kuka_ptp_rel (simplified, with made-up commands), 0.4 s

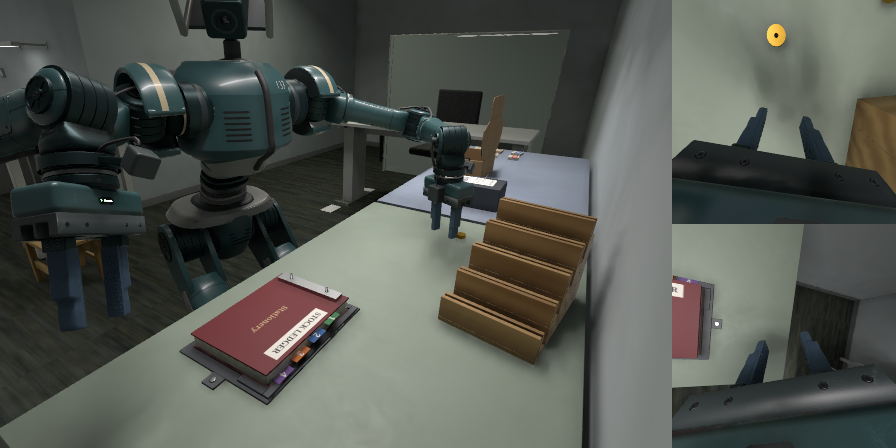R joints 60 79 -47 110 -112 89 -9, 467 -446 184, 40 -20 -90, 51 -77 39, 46. L joints 70 51 -74 101 -105 94 120, 471 260 58, 3 4 -100, 96 -29 1, 47. Torso joints 326. Base. Camera 849 -502 410, -64 66 -39, 72 70 1

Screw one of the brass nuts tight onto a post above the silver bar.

R: PTP_REL {A1 -0.02, A2 0.00, A3 -0.01, A4 -0.05, A5 0.01, A6 -0.04, A7 -0.03}
L: PTP_REL {A1 -2.64, A2 9.06, A3 2.92, A4 -3.81, A5 3.33, A6 -3.00, A7 0.49}
